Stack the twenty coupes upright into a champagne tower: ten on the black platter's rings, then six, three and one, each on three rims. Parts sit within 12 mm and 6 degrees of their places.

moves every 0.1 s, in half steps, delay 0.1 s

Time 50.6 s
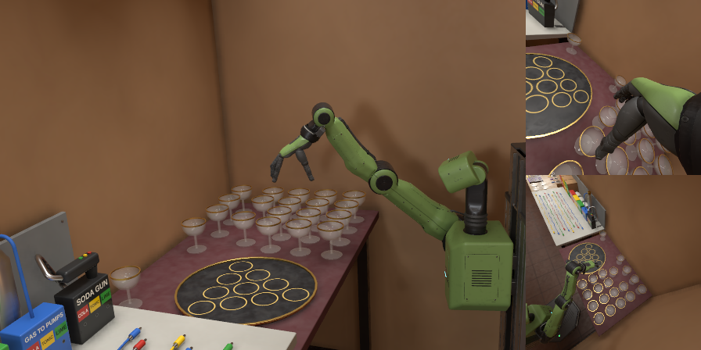C516 R515625676500600500402500517096t515488623i521606624m504606625r487607622e586631681

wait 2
Ri501500500r500489501
Ri502500500m501500500r500458494
Rm502500500r502437467
Rm502500500r503449447
Ri501500500r502477457
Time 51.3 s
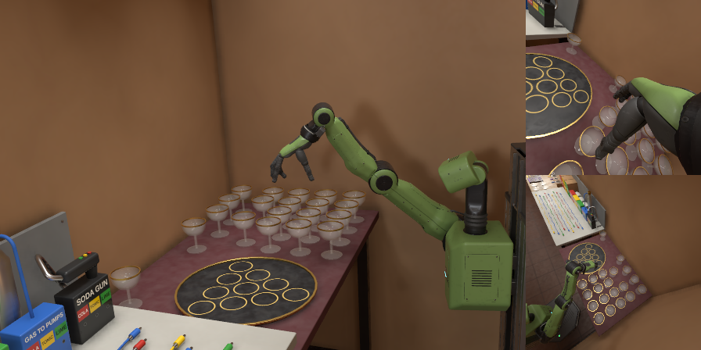C516 R515625676500600500402500517096t515488623i523605624m505606625r488563614e586631681

Rr501496479
Rr500499493
Rr500500495
R500498500
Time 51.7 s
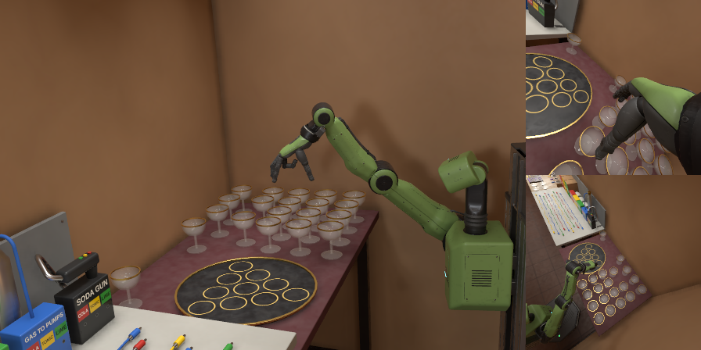C516 R515625676500600500402500517096t515488623i524605624m506606625r490540570e586631681

R500492500e500492500
R500482500r500500499e498484501
R500472500e498474501
R500464500e500464500
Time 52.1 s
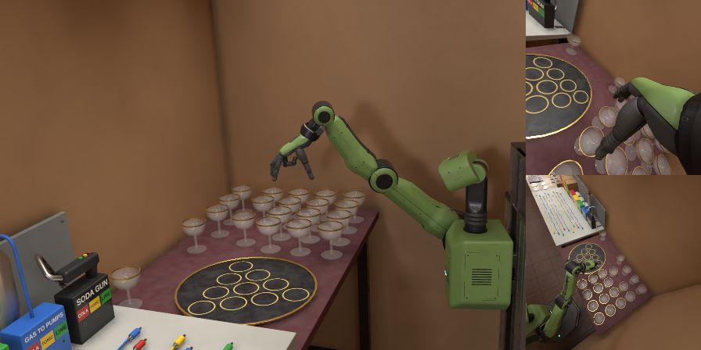C516 R515623676500600500402500517096t515488623i524605624m506606625r490540566e586629681

R500458500e504454500
R499450498e512444497
R499444498e518436496
R499446498e512444497
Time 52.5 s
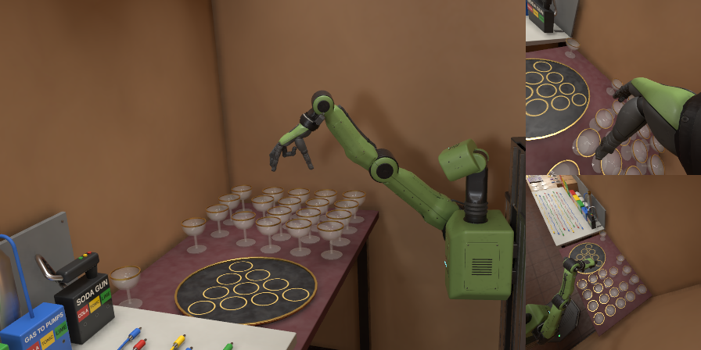C516 R515614676500600500402500518096t515488623i524605624m506606625r490540566e587620680

R498450501e504452500
R496454500e500456500
R497454499e498458501
R499450498e502454499
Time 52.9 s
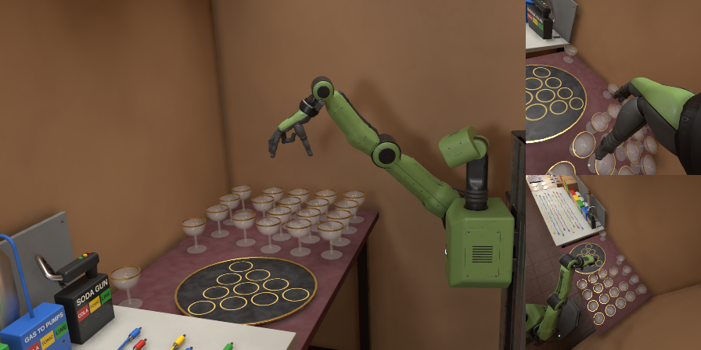C516 R515603676499600500402499518096t515488623i524605624m506606625r490540566e589608680

R500450500e503452501
R500452500e502454499
R497454499e500456500
R497454499e500456500
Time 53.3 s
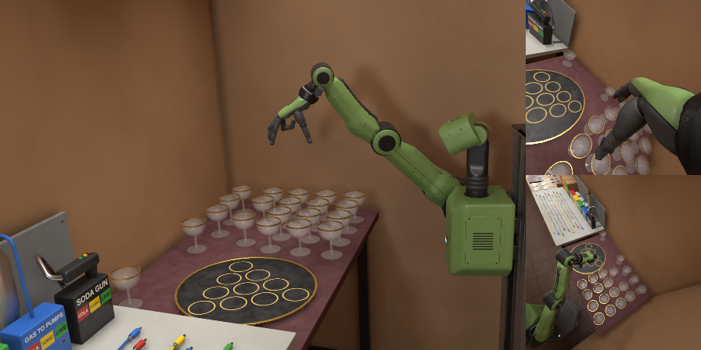C516 R515593676499600500402499518096t515488623i524605624m506606625r490540566e589598680

R499452498e502454499
R500452500e502454499
R498454501e500456500
R497454499e498458501
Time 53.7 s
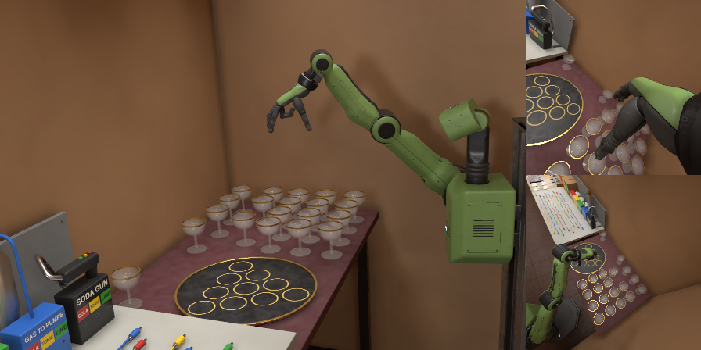C516 R515583676499600500402499518096t515488623i524605624m506606625r490540566e589588680

R497452499e502454499
R499452498e504452500
R500452500e502454499
R500454500e498458501
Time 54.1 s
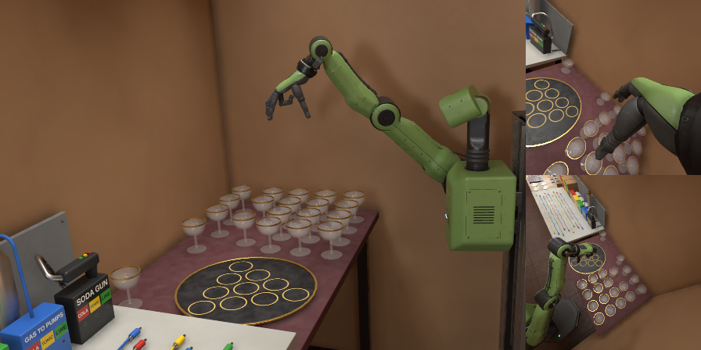C516 R515573676499600500402499518096t515488623i524605624m506606625r490540566e589578680

R498454501e498458501
R497454499e500456500
R499454498e500456500
R499458498e494462501
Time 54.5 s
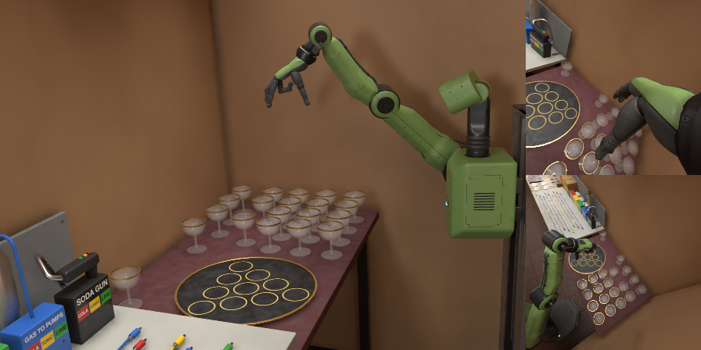C516 R515563676499600500402499518096t515488623i524605624m506606625r490540566e588569680

R498466501e483476503
R498476501e488482503
R498484501e496486500
Re500494500
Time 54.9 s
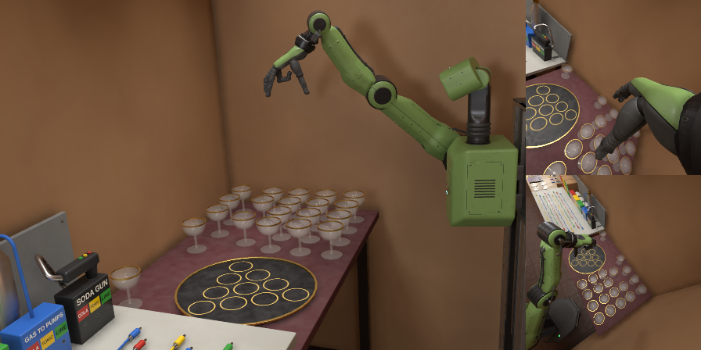C516 R515556676500600500402500517096t515488623i524605624m506606625r490540566e586562681

hold
hold
hold
hold
R502498499
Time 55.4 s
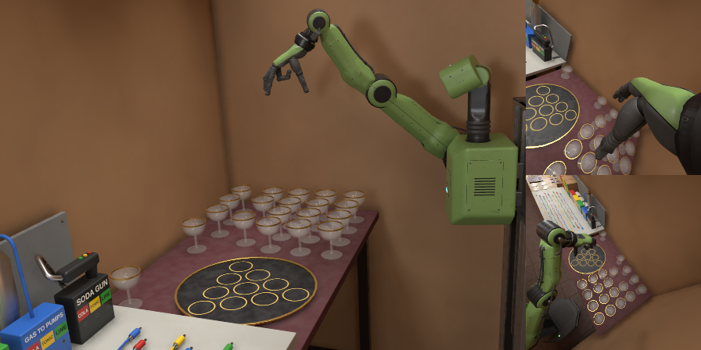C516 R515555676500600500402500517096t515488623i524605624m506606625r490540566e586562681

R502496499
R500488500e500490500
R500478500e498480501
R500470500e498470501
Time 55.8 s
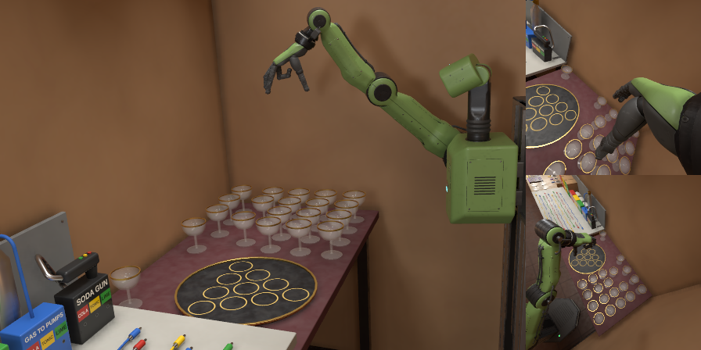C516 R515553676500600500402500517096t515488623i524605624m506606625r490540566e586560680

R500464500e500464500
R500456500e506452499
R500448500e515440498
R500444500e517438497
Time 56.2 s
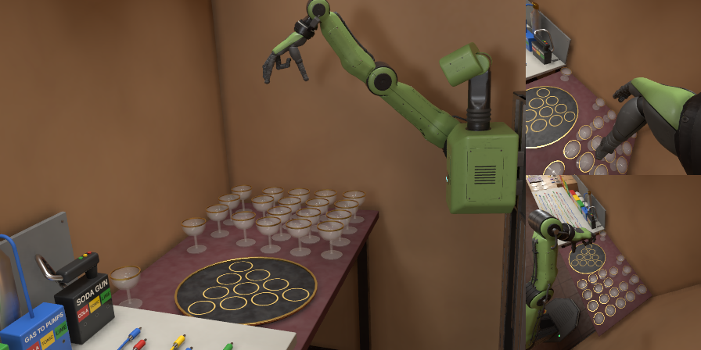C516 R515545676500600500402500518096t515488623i524605624m506606625r490540566e586552680

R499446498e511446498
R499450498e504452500
R497454499e500456500
R497454499e498458501
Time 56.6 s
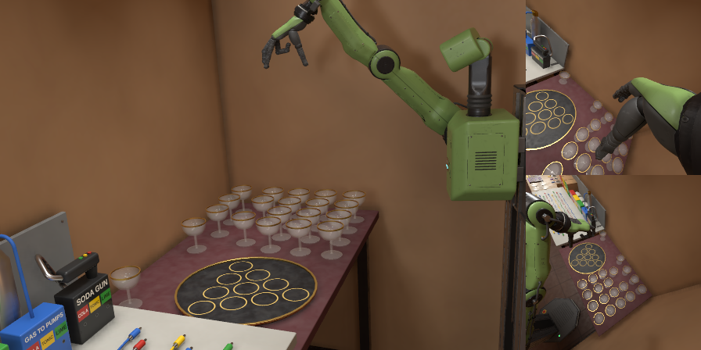C516 R515534676499600500402499518096t515488623i524605624m506606625r490540566e589540680

R500452500e503454501
R500450500e504452500
R499452498e503454501
R497452499e502454499
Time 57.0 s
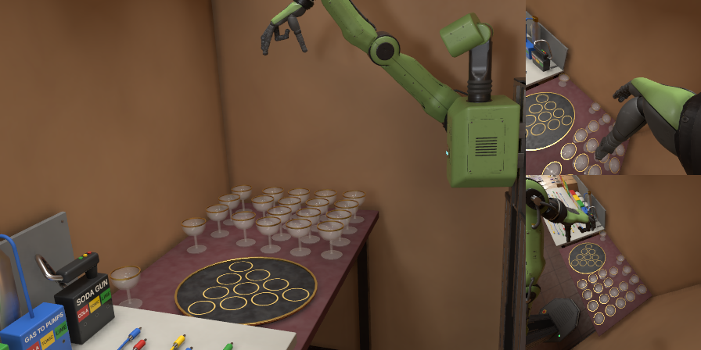C516 R515524676499600500402499518096t515488623i524605624m506606625r490540566e589530680

R497452499e502454499
R498452501e500454500
R500452500e500456500
R500454500e500456500
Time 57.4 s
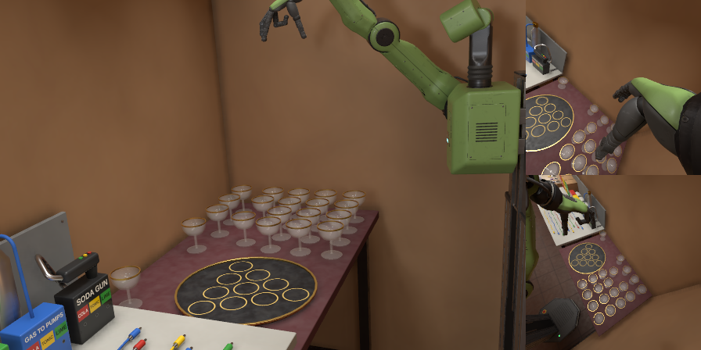C516 R515514676499600500402499518096t515488623i524605624m506606625r490540566e589520680

R497456499e498458501
R497454499e500456500
R499452498e502454499
R500452500e502454499
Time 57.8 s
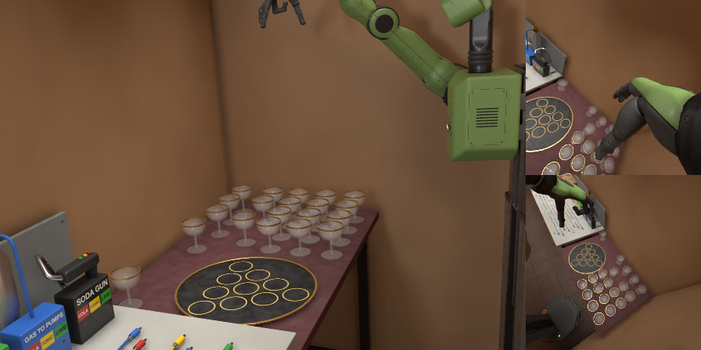C516 R515504676499600500402499518096t515488623i524605624m506606625r490540566e588510680

R500452500e502454499
R500452500e500454500
R497452499e502454499
R497456499e500456500
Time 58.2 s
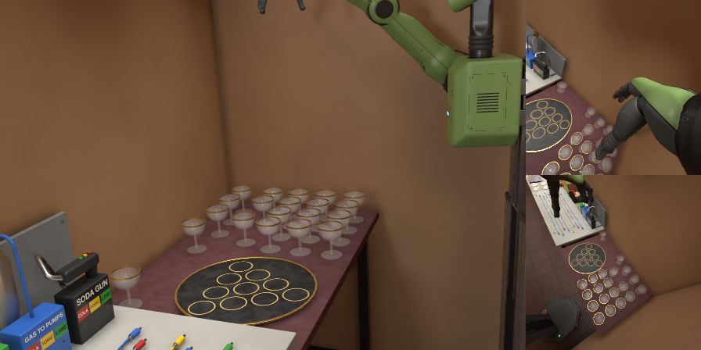C516 R515494676499600500402499518096t515488623i524605624m506606625r490540566e588500680

R499460498e491466501
R499468498e483480503
R498480501e488486503
R498490501e498490501
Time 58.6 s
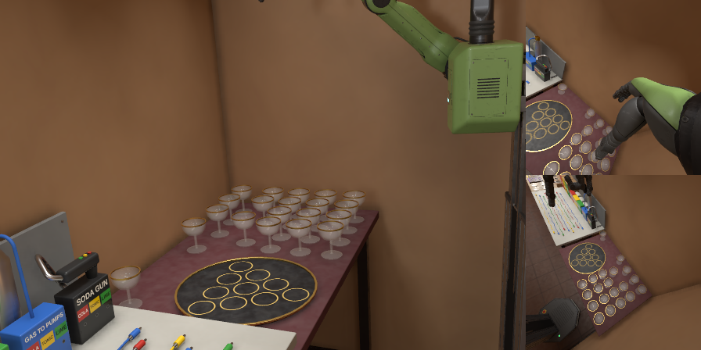C516 R515486676500600500402500517096t515488623i524605624m506606625r490540566e586493680

hold
hold
hold
R502498499
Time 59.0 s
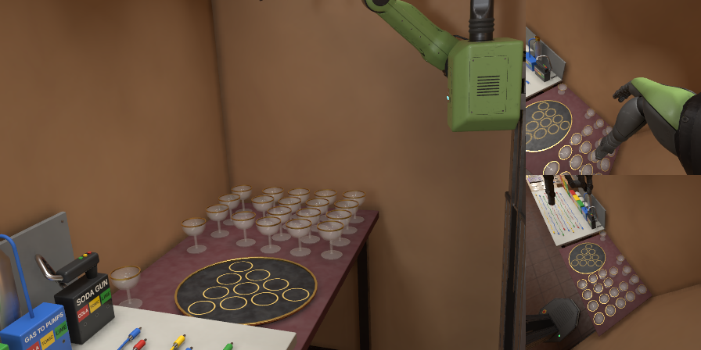C516 R515485676500600500402500517096t515488623i524605624m506606625r490540566e586492680

hold
R498502501t500502501i500497501m500499500
R493506504t500506502i500495502m500497501r500500499
R483516511498498501500t500501500i500498501m500499500r501500500
R473530517498496504500t500501500i500501500m500498500r500500501
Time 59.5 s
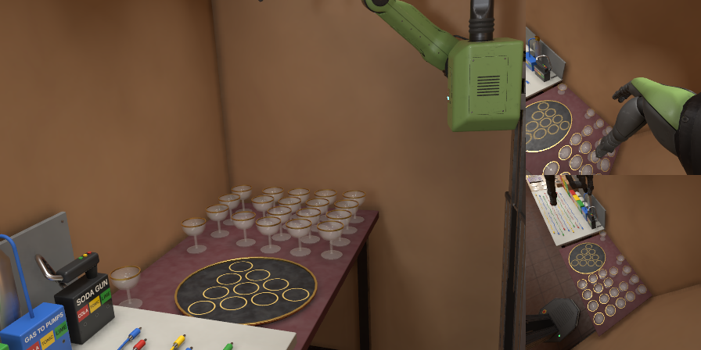C516 R514486676500600500402500517096t515491624i524602625m506605626r490540566e586492681

R461546524497496507500r500500501
R455566533495496508500t500499500
R458580538495498508500
R468586539496498509500
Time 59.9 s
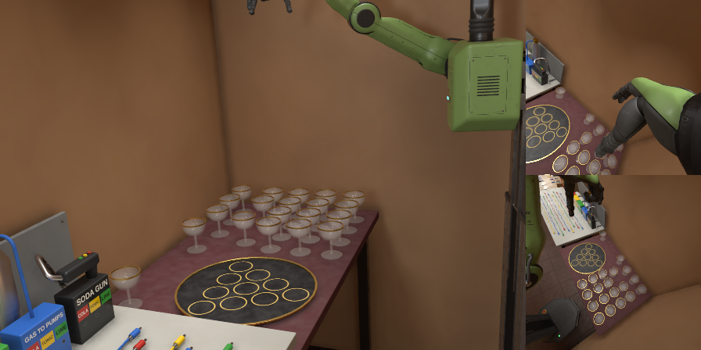C516 R505498682495600497401495514096t515490624i524603625m506604625r490540566e576506685

R478588537498500508500
R486592537498502508500
R492594536498502508500
R501596535498504508500
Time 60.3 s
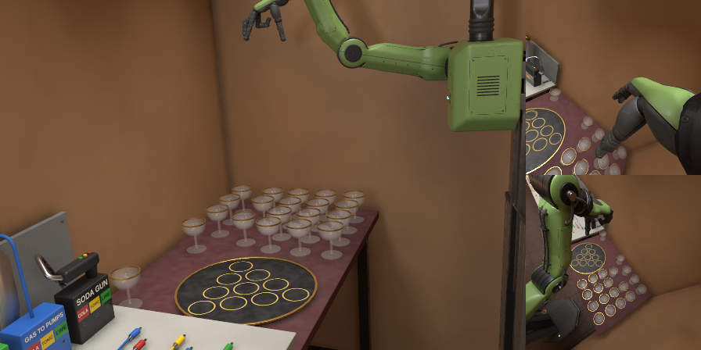C516 R500518690488599495402489515096t515490624i524603625m506604625r490540566e567532690

R509596532499504506500
R516596530499506506500
R523594528500506507500
R527594528500508507500
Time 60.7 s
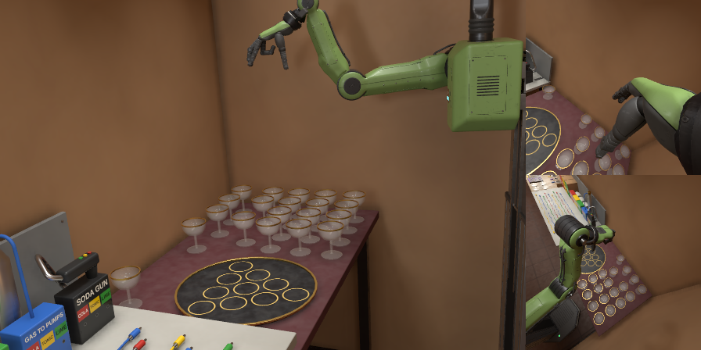C516 R502539697482598494403484519096t515490624i524603625m506604625r490540566e567557694

R533594526499508506500
R538594523499508503500
R543592523499510503500
R546590521499510506500
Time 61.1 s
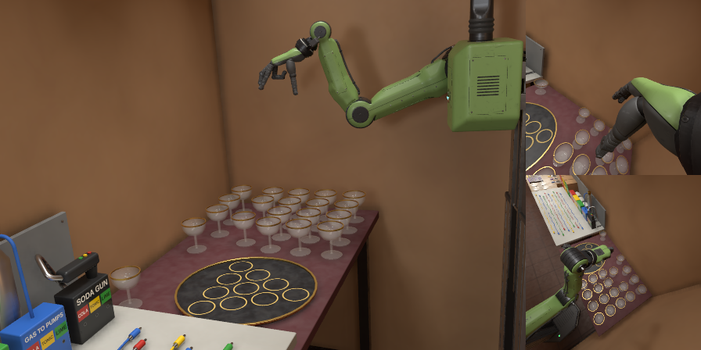C516 R510559703478597495405480524096t515490624i524603625m506604625r490540566e573580697

R549590519498510504500
R551588518497512502500
R552588515497512502500
R552588515497512502500
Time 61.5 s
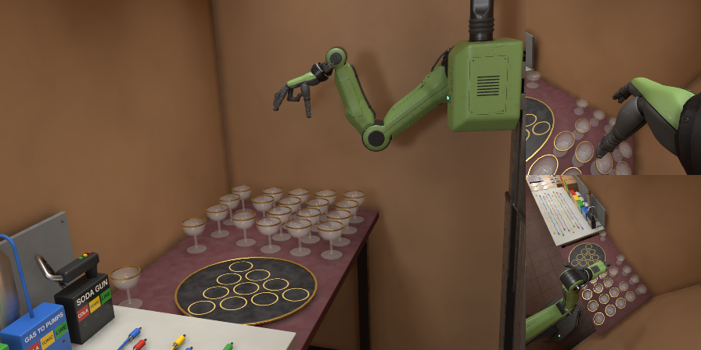C516 R520579707474596495409477533096t515490624i524603625m506604625r490540566e586601699

R552588515496514500500
R553588516494514499500
R550590516494514499500
R547592515492516498500
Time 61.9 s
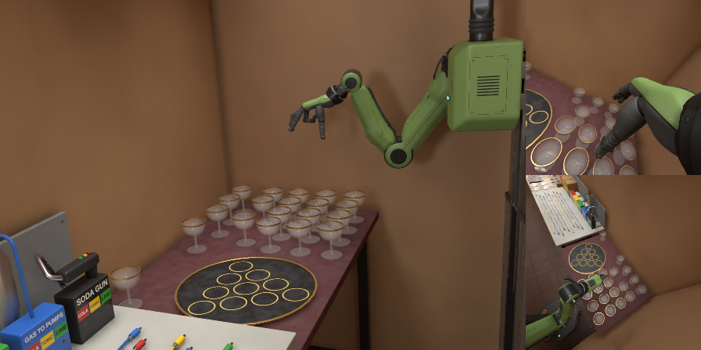C516 R532598710473596495413477543096t515490624i524603625m506604625r490540566e604617701

R544592517491516496500
R542592518491516494500
R541592519493514493500
R539592521493514493500
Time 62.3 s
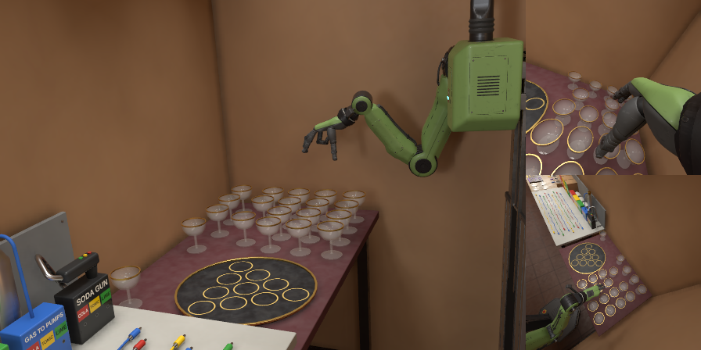C516 R541618713475596492418483554096t515490624i524603625m506603625r490540566e625626703

R541592519493514493500
R543592520494512490500
R546590521495512489500
R549586521495512489500
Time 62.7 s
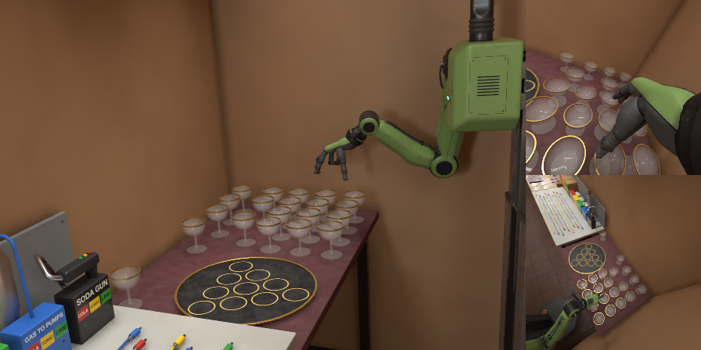C516 R551638718480597489423491563096t515490624i524603625m506603625r490540566e643629706

R549580521496510490500
R542568518497508492500
R535550514497506492500
R522532510499504494500
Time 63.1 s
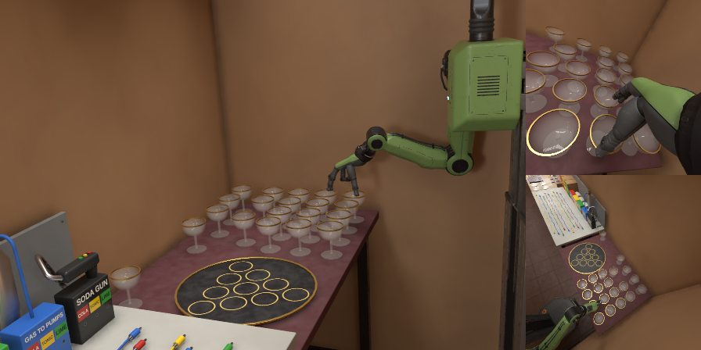C516 R561654722486598487427498568096t515490624i524603625m506603625r490540566e656629709

R512518504
R506508501
hold
hold
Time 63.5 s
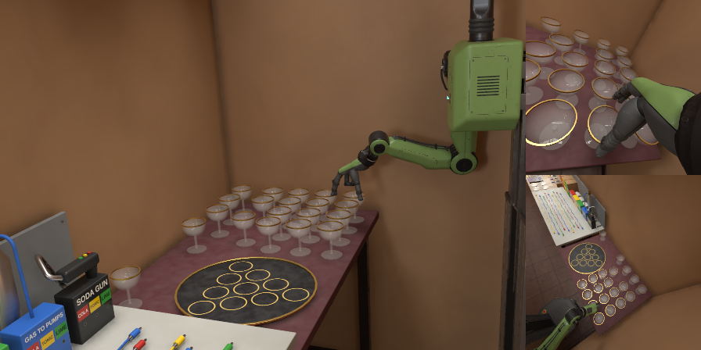C516 R563658723488598487428500569096t515490624i524603625m506603625r490540566e660628710

R498510501
R497524502500498500500
R497530499500496500500
R500528500500496500500t500504501i500497500m500496500
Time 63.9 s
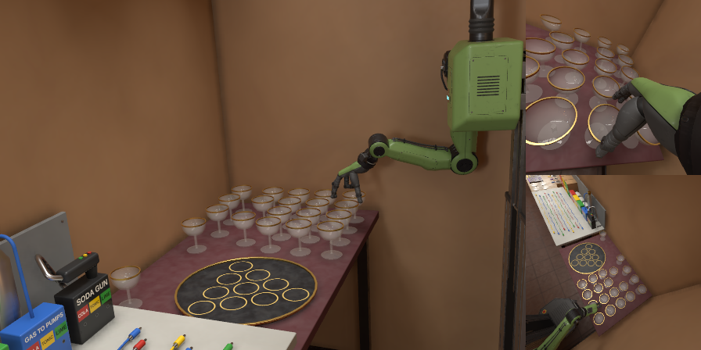C516 R563661723488598487427500568096t515490624i524603625m506603625r490540566e660628709

R500522500t500512501i500490500m500489500
R500518500500498500500t500513501m500489500
R500514500t500510500i500494499m500488500
R502510499t500499500i500504500m500501500
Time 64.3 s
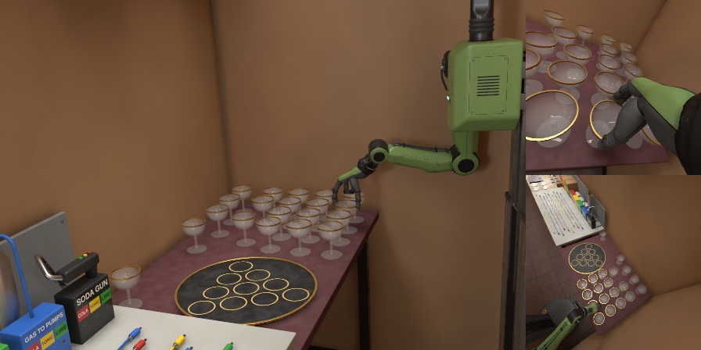C516 R563666723488598487426500567080t515499625i524595626m506594625r490540566e660628708

Rt500506501i500500501m500498500r500500498
R500502500t500514502i499497502m500495500r500500497
Rt500516501i499494501m500493499
Rt500515500i500492500m500491499r500500497
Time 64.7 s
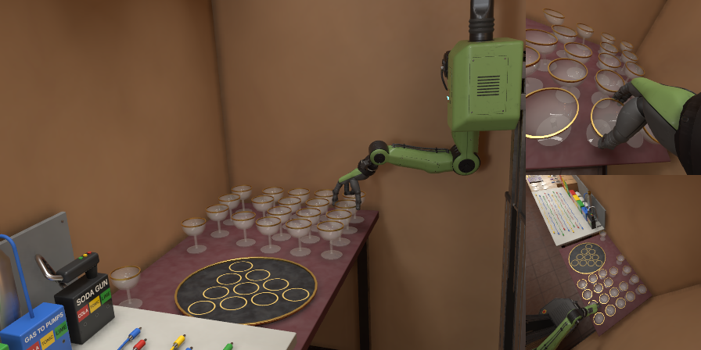C516 R563667723488598487426500567079t516502625i523597627m506594625r490540564e661629708

Rt500514500i500492500r500500497
R498494501
R500484500r500500497
R499468498500502500500i500495501
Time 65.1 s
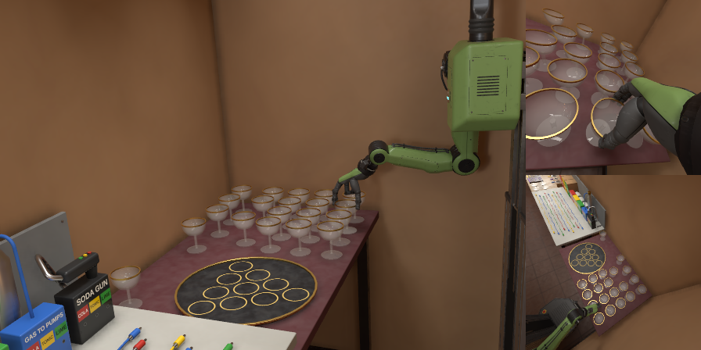C516 R563666723488598487426500567077t515502625i524594626m506593625r490540561e661629708

R499454498500504500500r500501497
R499434498500506500500
R495414496500508500500
R485404491r500501498
